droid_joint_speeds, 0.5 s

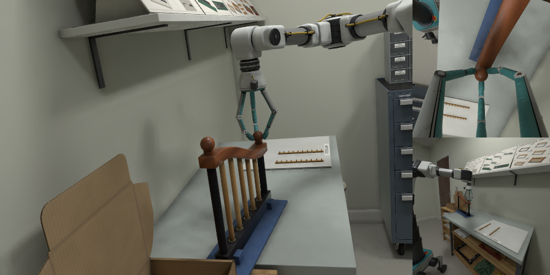R joints 57 80 -56 115 85 -94 77, 462 -470 241, 0 0 -100, 72 -69 0, 29, tips 0 -21 199, 18 12 199, -17 10 199. Torso joints 461. Base. Camera 824 637 560, -17 -95 -25, -97 21 -14

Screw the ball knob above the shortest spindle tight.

[-0.05, -0.01, 0.06, -0.01, 0.00, -0.01, 1.96, 0.83, 0.000, -0.023, 0.006, 0.026, 0.015, 0.008, -0.028, 0.020, 0.010, 0.000, 0.000, 0.000, 0.000]
